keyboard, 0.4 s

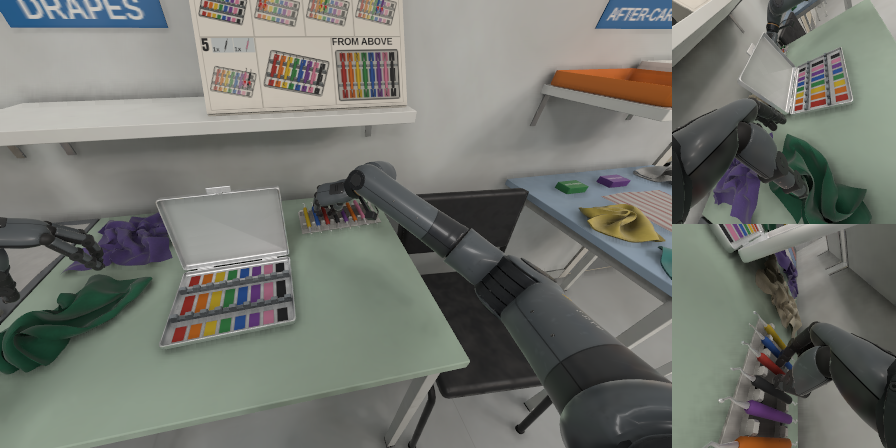R -32 435 614, -16 87 47, -99 -17 -2, 3, tips 17 33 124, 25 60 125, 6 44 75, -13 40 67. L -484 333 278, 1 100 -1, -73 0 -69, 94, tips 17 9 123, 29 -102 125, 6 -102 125, -18 -102 121. Base. Head -8 38. Camera 1244, 0 62 79, 100 0 0

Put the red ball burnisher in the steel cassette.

R> x3 thumb 0 5 0 index -1 -6 0 L> x1
